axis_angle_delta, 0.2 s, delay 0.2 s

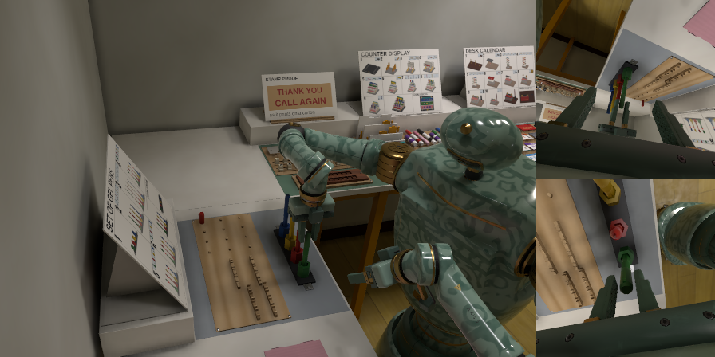R 395 -229 141, 0 1 -100, -97 24 0, 25. L 385 -7 197, -2 -71 -71, 100 -2 0, 80. Base. Camera 990 510 901, -45 -72 -53, -87 50 5

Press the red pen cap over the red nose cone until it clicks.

right position: 0.0 0.0 3.1; rotation: 0.07 0.12 0.99 0.5
left position: 0.0 0.0 0.0
